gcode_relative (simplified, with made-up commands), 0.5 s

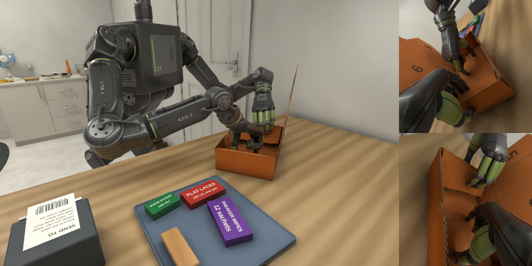R 466 -119 17, 11 -6 -99, 54 84 1, 48, tips 13 3 124, 15 87 125, 6 44 73, -10 41 65, -21 40 58. L 475 25 50, 16 -14 -98, -12 98 -16, 38, tips 15 -22 124, 21 -74 125, 4 -77 125, -12 -73 122, -28 -74 109. Base. Camera 610 -737 349, -42 83 -38, 90 44 -3

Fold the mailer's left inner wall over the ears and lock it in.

T1 G91 G1 X0.0 Y0.0 Z0.0 A0.0 B0.0 C0.0 S43.7
T2 G91 G1 X-0.5 Y3.9 Z-14.6 A7.8 B1.2 C0.1 S27.5
T2 M100 (thumb) 0.1 -3.6 -0.1
T2 M100 (index) 0.0 3.4 0.1
T2 M100 (middle) 0.0 4.4 0.1
T2 M100 (ring) 0.0 3.5 0.0
T2 M100 (little) -0.1 3.9 0.0
